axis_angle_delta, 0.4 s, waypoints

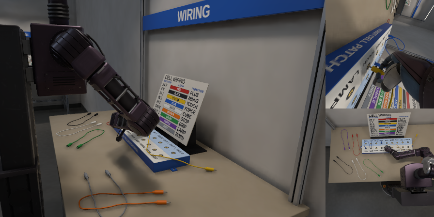R 411 159 75, 88 1 -47, -1 100 0, 1, tips 15 29 89, 15 48 91, 6 38 53, -8 36 47, -18 35 43. Base. Camera -20 -902 481, 45 86 -25, 89 -45 3

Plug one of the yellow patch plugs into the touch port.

position: -0.4 0.0 -0.5; rotation: -0.96 -0.28 0.08 0.1; gripper: 0.0; thumb: 0.2 1.6 -1.0; index: 0.4 -1.6 -1.1; middle: 0.0 0.0 0.0; ring: 0.0 0.0 0.0; little: 0.0 0.0 0.0
base: 0.0 0.0 0.0
